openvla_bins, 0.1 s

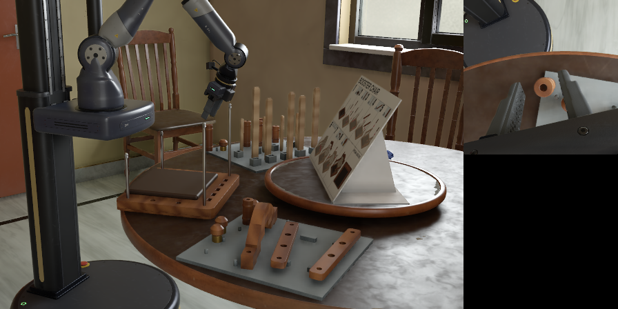R -76 -136 1961, -40 79 45, 49 -23 84, 41. Base. Camera 535, 1 -96 -27

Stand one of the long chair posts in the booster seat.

128 135 129 128 128 128 94 128 128 128
